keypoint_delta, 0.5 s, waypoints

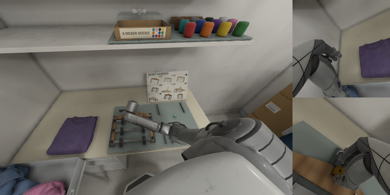R -124 728 524, -1 100 -1, -11 1 99, 18, tips 16 33 134, 26 67 135, 6 68 135, -12 47 60. L -605 363 92, 0 100 0, 48 0 -88, 104, tips 9 10 133, 25 -112 135, 6 -113 135, -11 -113 131. Base. Head -29 46. Camera 1535, 0 72 70, 100 0 0

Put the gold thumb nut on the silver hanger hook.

R499501500479501526525500478t501518495i498491497m500491497r500499500 L500500500 B500500500
